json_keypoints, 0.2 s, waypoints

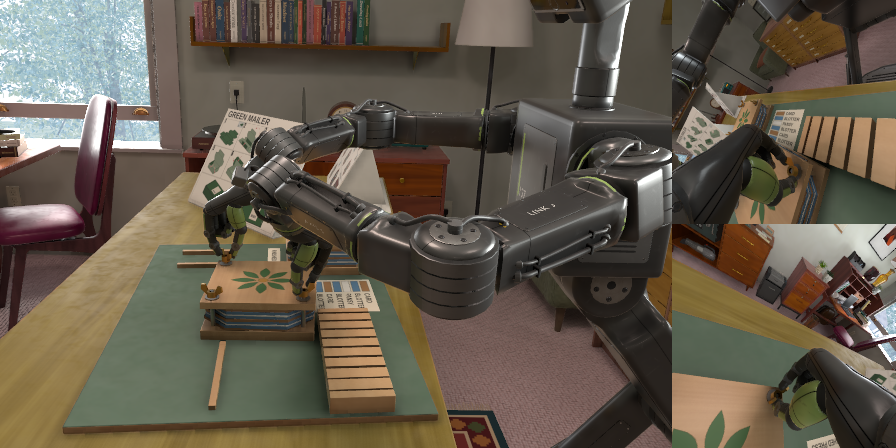R 633 -83 107, 1 0 -100, 92 -39 0, 5, tips 15 32 124, 16 61 125, 7 44 74, -10 41 65, -22 39 59. L 480 68 108, 19 -14 -97, 57 82 -1, 8, tips 16 -30 124, 15 -63 126, 6 -44 74, -10 -40 66, -21 -39 59. Base. Camera 447 991 508, -2 -95 -31, -100 1 2
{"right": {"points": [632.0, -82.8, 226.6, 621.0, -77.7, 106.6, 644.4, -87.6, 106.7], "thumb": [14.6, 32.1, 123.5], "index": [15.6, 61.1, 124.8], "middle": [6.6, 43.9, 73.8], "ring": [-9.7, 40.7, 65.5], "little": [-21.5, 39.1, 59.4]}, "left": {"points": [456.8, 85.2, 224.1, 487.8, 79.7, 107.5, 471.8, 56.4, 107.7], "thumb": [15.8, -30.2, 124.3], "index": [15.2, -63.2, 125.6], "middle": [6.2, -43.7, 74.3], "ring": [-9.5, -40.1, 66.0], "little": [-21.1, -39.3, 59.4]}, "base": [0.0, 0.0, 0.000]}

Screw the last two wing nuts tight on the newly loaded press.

{"right": {"points": [623.5, -88.4, 226.1, 626.0, -74.8, 106.4, 638.6, -90.4, 106.6], "thumb": [15.6, 42.1, 120.5], "index": [16.6, 51.2, 121.8], "middle": [6.5, 43.9, 71.2], "ring": [-9.7, 40.7, 62.8], "little": [-20.5, 40.1, 56.4]}, "left": {"points": [462.3, 107.2, 219.4, 492.5, 75.2, 107.0, 469.2, 63.4, 107.1], "thumb": [13.9, -32.2, 124.1], "index": [14.9, -62.8, 125.5], "middle": [6.2, -43.7, 73.6], "ring": [-9.5, -40.1, 66.1], "little": [-21.0, -39.3, 59.5]}}
